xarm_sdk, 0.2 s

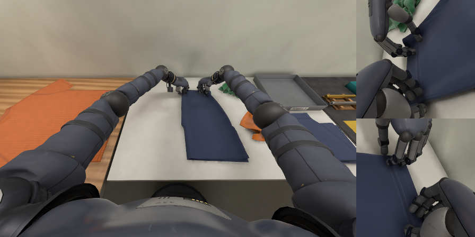R 735 -95 21, 0 0 -100, 69 72 0, 20, tips 15 29 124, 21 64 125, 4 64 125, -12 65 122, -28 67 109. L 725 38 18, 19 -4 -98, -35 93 -10, 12, tips 15 -33 124, 21 -60 125, 4 -61 125, -13 -61 122, -28 -62 109. Base. Head 6 54. Camera 120 8 563, 58 6 -81, 10 -100 0
right.set_servo_cartesian([735.4, -94.8, 20.7, 179.9, 0.2, 136.5])
right.set_gripper_position(175)
right.move_thumb(14.7, 29.3, 124.2)
right.move_index(21.5, 64.0, 124.9)
right.move_middle(4.1, 64.2, 125.2)
right.move_ring(-12.1, 64.6, 121.6)
right.move_little(-28.0, 67.1, 109.4)
left.set_servo_cartesian([724.9, 38.1, 17.6, -174.1, 9.4, -158.7])
left.set_gripper_position(108)
left.move_thumb(15.0, -33.4, 124.3)
left.move_index(21.1, -60.2, 124.9)
left.move_middle(3.6, -61.0, 125.1)
left.move_ring(-12.6, -61.0, 121.6)
left.move_little(-28.0, -62.5, 108.7)
base.move(0.0, 0.0, 0.0)
head.move(5.7, 54.3)

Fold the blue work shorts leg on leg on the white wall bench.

right.set_servo_cartesian([737.5, -104.6, 18.5, 180.1, 0.1, 136.4])
right.set_gripper_position(178)
right.move_thumb(14.7, 29.1, 124.2)
right.move_index(21.5, 63.7, 125.6)
right.move_middle(4.1, 63.6, 124.5)
right.move_ring(-12.2, 64.5, 121.6)
right.move_little(-27.9, 67.5, 109.4)
left.set_servo_cartesian([725.9, 38.4, 8.4, -174.7, 9.2, -158.6])
left.set_gripper_position(137)
left.move_thumb(15.1, -33.8, 124.8)
left.move_index(21.1, -66.3, 126.3)
left.move_middle(3.4, -61.3, 125.4)
left.move_ring(-12.3, -61.2, 121.6)
left.move_little(-27.9, -62.6, 108.6)
